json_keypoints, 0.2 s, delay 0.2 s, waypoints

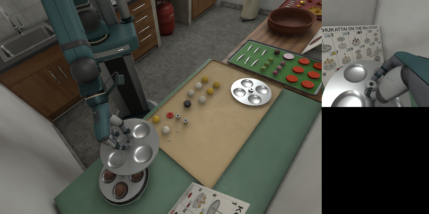R 678 86 256, 22 42 -88, 89 -46 0, 9, tips 15 30 124, 15 63 125, 7 45 62. Camera 932 201 705, -61 3 -79, 23 96 -14
{"arm": {"points": [652.2, 35.8, 362.1, 665.4, 93.0, 256.5, 690.8, 79.8, 256.4], "thumb": [15.2, 30.2, 124.2], "index": [15.4, 62.6, 125.1], "middle": [6.7, 45.1, 62.2]}}

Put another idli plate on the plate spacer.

{"arm": {"points": [664.9, -36.4, 357.5, 687.9, 15.8, 251.5, 704.5, 4.6, 251.4], "thumb": [15.9, 39.4, 121.7], "index": [16.8, 53.4, 122.7], "middle": [6.6, 45.1, 62.1]}}
